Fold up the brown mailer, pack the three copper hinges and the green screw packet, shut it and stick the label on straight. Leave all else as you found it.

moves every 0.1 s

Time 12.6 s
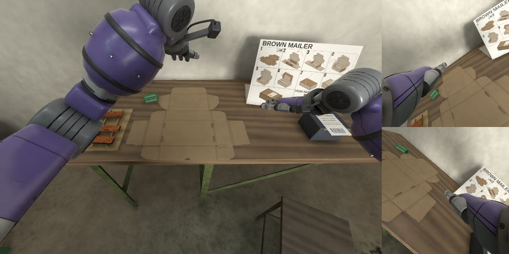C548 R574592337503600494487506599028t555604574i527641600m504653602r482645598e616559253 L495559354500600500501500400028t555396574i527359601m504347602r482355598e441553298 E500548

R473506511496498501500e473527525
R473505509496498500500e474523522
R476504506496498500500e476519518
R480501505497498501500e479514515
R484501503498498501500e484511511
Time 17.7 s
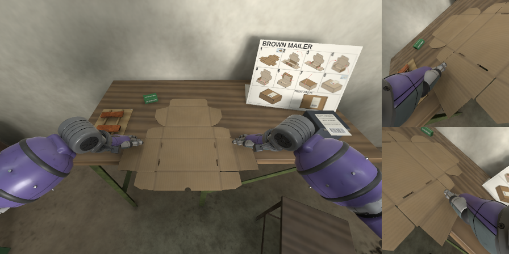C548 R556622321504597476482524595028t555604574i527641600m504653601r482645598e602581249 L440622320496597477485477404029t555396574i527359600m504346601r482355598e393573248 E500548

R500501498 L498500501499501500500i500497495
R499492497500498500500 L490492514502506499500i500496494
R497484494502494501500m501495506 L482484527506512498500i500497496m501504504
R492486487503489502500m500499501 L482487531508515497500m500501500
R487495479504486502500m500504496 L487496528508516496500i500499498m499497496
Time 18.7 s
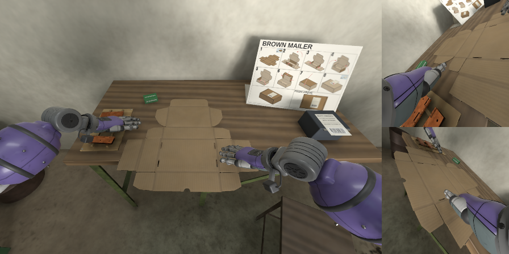C548 R542618303504599491443510582028t555604574i526641600m504653602r482645598e609578238 L430620344503600501443502418028t555396574i527359600m504347602r482355598e394570254 E500548

R473504472505482503500 L496509525509516495500
R474505475505481503500 L499512526510516494500
R477507480505482504500 L501516526509515493500
R477514485503485504500 L505520525509514492500
R477521489502489503500 L508521522508512492500
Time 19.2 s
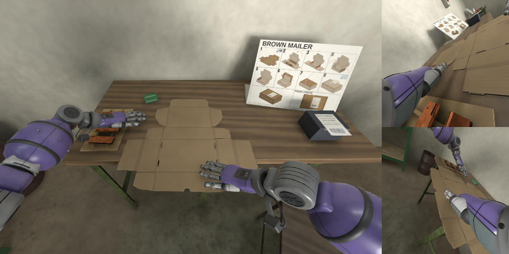C548 R529622292499600500420499560028t555604574i526641600m504653602r482645598e608579233 L430627358518597514425523438028t555396574i527359600m504347602r482355598e406575267 E500548

R484522494 L507515513505508495500
R494520497500498500500 L503507505
R499517499 L504505502501502500500
R500516499 L511508503501504500500
R500511500 L524508505501504499500
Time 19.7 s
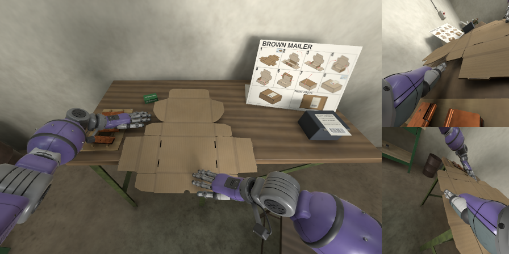C548 R525632290498600501417498555029t555604574i526641600m504654601r482645597e605583232 L435633363525595517421530447028t555396574i527359600m504347602r482355598e415574275 E500548

L534506505502504498500
L541505504502504497500
L544505504502504496500
Rm500499501 L545505505502503496500
R500498500 L542505504502503496500
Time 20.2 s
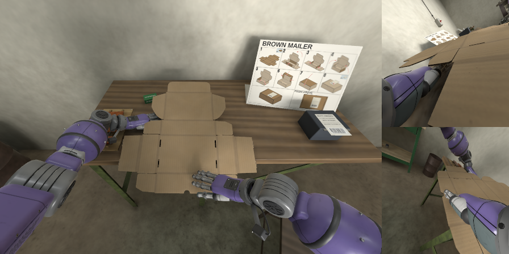C548 R525633290498600501417498555028t555604574i526641600m504654601r483646597e605583231 L456635365531593519419537454028t555396574i527359600m504347602r482355598e425578279 E500548

R497486501500502501500 L527503502
R493474504501504502500 L509500501501501499500
R485476512502506502500 L500500500
R477486520503507503500
R470495528503508504500
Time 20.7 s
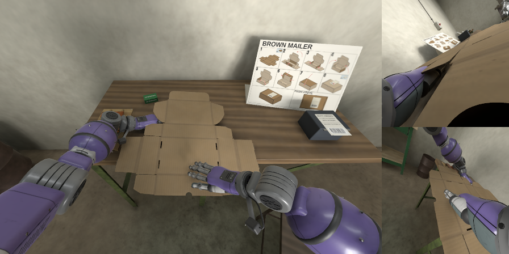C548 R519625294495600504421494561028t555604574i526641600m504653602r483645597e600587234 L463636366534592519419539456028t555396574i527359600m504347602r482355598e429578280 E500548

R465498534504510505500
R465501535504510505500
R469505531505509505500 L500500500
R478515523505506504500
R487524515505503504500
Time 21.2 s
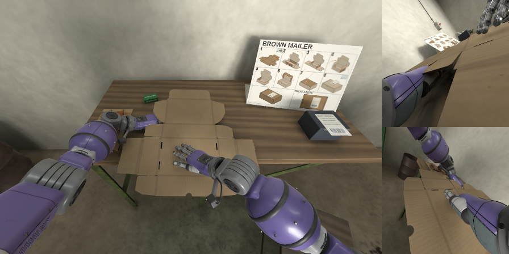C548 R502627311488599512433483572028t555604574i526641600m504653602r483645597e581598241 L463636366534592519419539456028t555396574i527359600m504347602r482355598e429578280 E500548

R494524507
R498520502502501501500
R500520500 Li500498497
R501521500m500498503 Li500498496
R502517499m500498503 Li500497496
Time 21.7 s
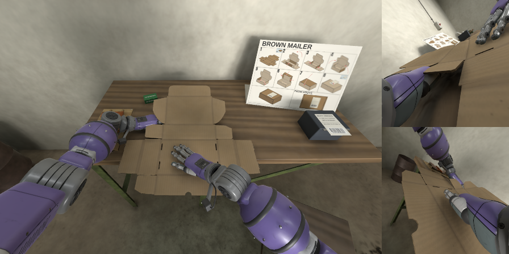C548 R500635314483597519435474572032t555604574i527644596m504657597r482648594e579600237 L463636366534592519419539456028t555396574i526359600m504347602r482355598e429578280 E500548

Rm500496505 Li500497495
Ri500496504r500496505 Li500497494
Ri500496504m500495507r500495506
R502511499i500496503m500494508 Li501498495
Ri501496503m500493508r500494507 Li501500497
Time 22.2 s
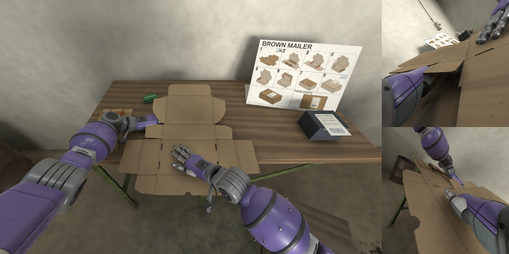C548 R500635314482596520435472571032t555604574i526645596m504658597r482648593e579600236 L463636366534592519419539456029t555396574i526357595m504347602r482355598e429578280 E500548

Ri501498500m500493508r500493508 Li501499498
Ri501496502m500493509r500492509 Li500498498
Ri501498500m500491510 Li500499499
R502510498i501498500m500489512r500491510 Li500499500
Ri500499501m500489512r500491510
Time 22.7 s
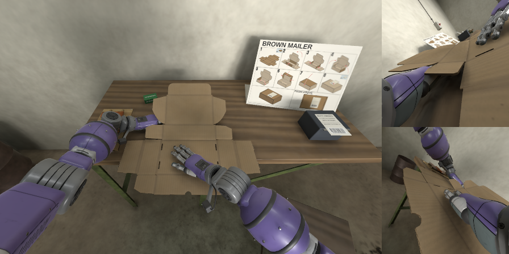C548 R500635314482596520435473571031t555604574i527644594m504657598r482647595e579600236 L463636366534592519419539456029t555396574i527356594m504347602r482355598e429578280 E500548

Ri500499502m500489512r500490510 Li500500501
Rm500489512
Ri500498502m500488512r501490510
Ri500498502m500488513 Li500501501
Ri500499502r501490510 Lt500501500i500501501
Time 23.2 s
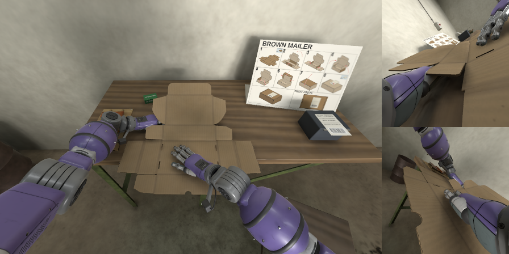C548 R500635314483596520435473571030t555604574i527643595m504655599r482645597e579600236 L463636366534592520419539456029t555396574i527356595m504347602r482355598e429579280 E500548

Ri500499503r501490510 Li500501502
Ri500502499m501487513r501490510 Li500501503
Ri500499501 Lt503501500i500501502
Ri500497503m501487514r501490510 Lt505501500i500500501
Ri500498502m501486514 Lt505501500i500499499
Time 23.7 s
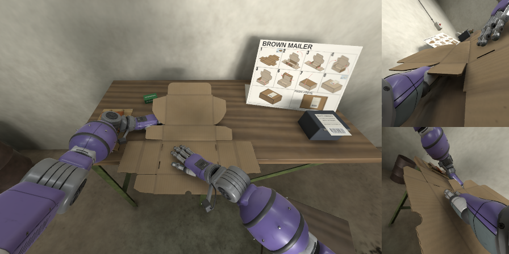C548 R500635314482596520435473571030t555604574i527644596m504655600r482644598e579600236 L463636366534592519419539456030t556397575i527358598m504347602r482355598e429578280 E500548

Ri500500501 L501493499499505502500t501500500
Rm501488512r501491509 L502484498498512504500t498499500
Ri499499502m501487513 L503473496498516506500t499499499
Rr501492509 L503464493497517507500i500498497
Ri500499500r501492508 L502463486497515508500t500499498e481489500
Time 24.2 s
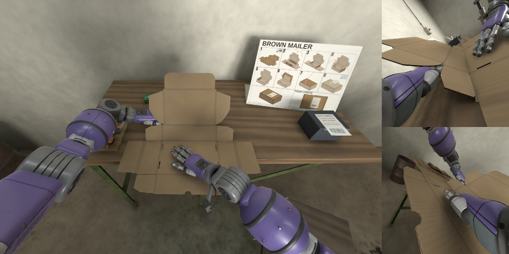C548 R500635314482596521435473571030t555604574i527644597m504654601r482644598e579600236 L464627364531595511409532472029t555396575i527358599m504347602r482355598e428572285 E500548

Ri500499501r501492508 L501467480498512508500i500497496e475495492
Rr501493508 L501477473498510506500i500497496
Rm501487512 L501485468498508505500
Rr501491508 L501496465499507504500t505501499
Rm500486513r502488511 L500504465500506503500
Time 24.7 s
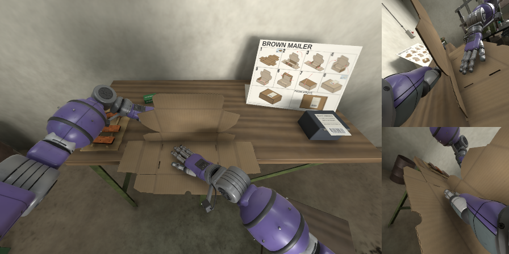C548 R500635314482596521435473571030t555604574i527644596m504654601r482644599e579600236 L464616349520598504403520488027t552395574i526358599m504347602r482355598e416573277 E500548

Rr501493506 L500513466500505502500t506502499
L500520469499504502500
L500519477t507503500
Ri499499501m501486513r501494506 L500509490t506502500
Lt508503501
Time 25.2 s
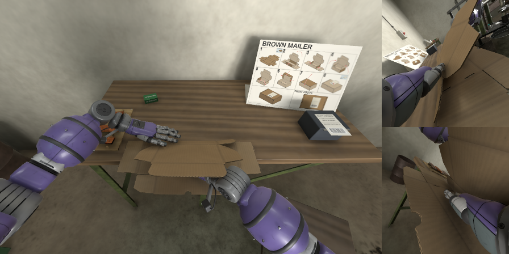C548 R500635314482596521435473571030t555604574i527644597m504654601r482644598e579600236 L464622336518598502402518492026t551394573i526358599m504347602r482355598e410578268 E500548

Ri500498501 Lt510504501
Rm501486514 L500503500501501501500t510505502
hold
Ri500500501m501485514 Lt511506502
Rr501494506 Lt512506502
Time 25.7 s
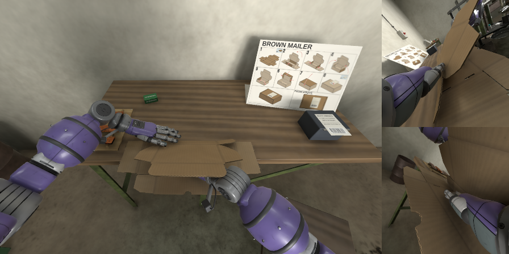C548 R500635314482596521435473571030t555604574i527643596m504654601r482644598e579600236 L464622336518598501402518492026t551394573i526358599m504347602r482355598e410578268 E500548

Ri500499502 Lt511506503
Ri500498502
L500503499t511506503
Rm501485515 Lt511506503
Rr501495506 Lt512507503
Rm501484515
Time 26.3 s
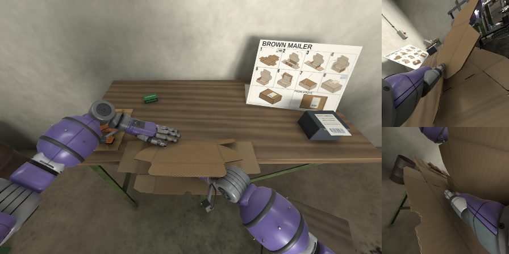C548 R500635314482596521435473571030t555604574i527643597m504654601r482644598e579600236 L464622336518598501402518491027t552395574i526358599m504347602r482355598e410578268 E500548

Rm501485514 Lt512507503
Ri500498502r501495505 Lt514507503
Rm500484515r501496505
Ri500498503
Rr501496504 Lt513508503
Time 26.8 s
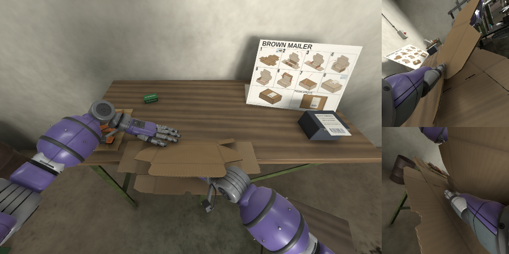C548 R500635314482596521435473571030t555604574i527643597m504654601r483645598e579600236 L464622336518598501402518491028t553395574i526358599m504347602r482355598e410578268 E500548

Rr501495505 Lt514508503
Ri500498502r501496504 Lt514508502
Ri500499501m500484515 Lt512507502
Rm500484514r500497503
Rr500497502 Lt514507502
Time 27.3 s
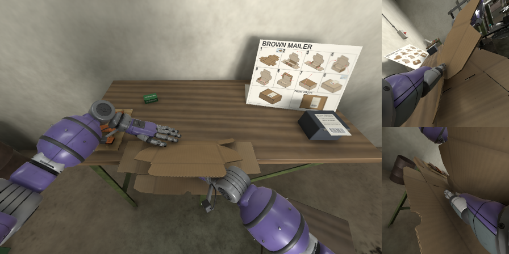C548 R500635314482596521435472571029t555604574i527643597m504653602r483643599e579600236 L465622336518598501402518491029t553396574i526358599m504347602r482355598e410578268 E500548

Rr500497502 Lt512506502
Rr500497501
Rr500498501 Lt510505502
Rr500498500
Rr501497501 Lt507503503
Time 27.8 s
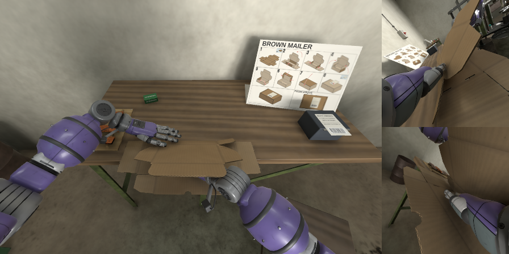C548 R500635314482596520435473571030t555604574i527644597m504654601r482644597e579600236 L465622336518598501402518491029t553396574i526358599m504347602r482355598e410578268 E500548

Rr501498501 L499497508
Rm501483516r500501499 L499486521501500501500t505503503
Rr500499502 L499480534502499501500t504503502
Rr500501499 L498481538502497501500t501501500
Rm501482517r500501500 L497487539501496501500
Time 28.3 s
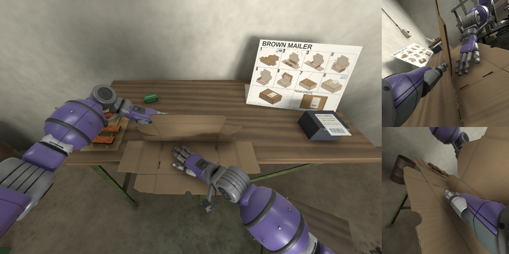C548 R500635314482596520435473571030t555604574i527644596m504655600r483645596e579600236 L464614349517598503402517489031t557398576i526358599m504347602r482355598e415573277 E500548

Rr500500501 L496494540500495500500
Ri500497502m501481517r500497504 L495500535500494500500t499499499
Ri500497503r500499502 L495503526501494500500t498498498
Rm501481518r500498502 L493506520501494501500
Ri500497504m501481517r500499502 L493507517501494501500
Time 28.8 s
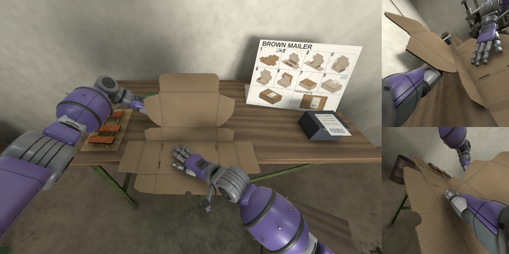C548 R500635314482596520435473571030t555604574i527643596m504654601r483645597e579600237 L461615364517599504404517479029t556397574i526358599m504347602r482355598e425566288 E500548

Ri500497503 L486505512500495501500
Rm501480518 L476501506500496501500
L463497501500497501500
Ri500497503r500498502 L453496497500496502500
Ri500497504 L450494494
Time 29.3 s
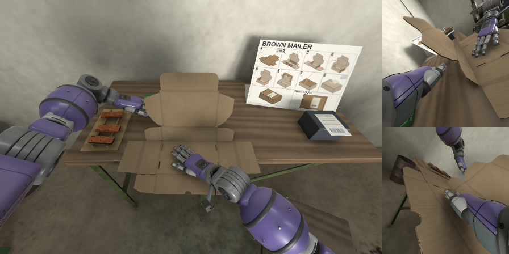C548 R500635314482596520435473571029t555604574i527643597m504654602r483645598e579600236 L443614365514599506405515472029t556397574i526358599m504347602r482355598e421562288 E500548

L453493489499498502500i500499498
Rr500499500 L463491481499501503500i501498497e470498483
Ri500498502 L474489472499504504500e465504474
L486490464499508504500e467508469
L496493458498511504500e470508468
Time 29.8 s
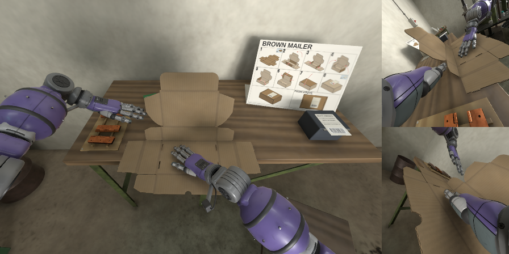C548 R500635314482596520435473571029t555604574i527643597m504654601r483645597e579600236 L429609351508600504403509479029t556397574i527359600m504347602r482355598e406563277 E500548

Ri500498502 L502496456498512504500
Rr499500501 L505499454498512504500
L505499466499508503500
Rm500480518r500498502 L503500484499504501500
Rr500499502
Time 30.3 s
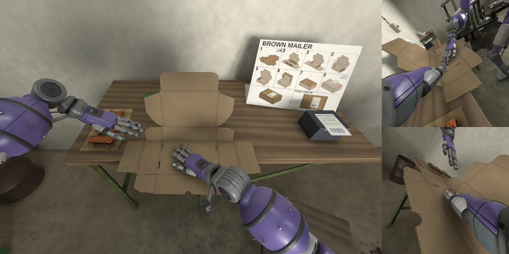C548 R500635314482596520435473571029t555604574i527643597m504654601r482645597e579600237 L430608334503600501400503493029t556397574i527358600m504347602r482355598e395564264 E500548

Ri500498503m501479518
hold
L500501501
Ri500499502
Ri500499501 L500502502
Ri500498502r500499500
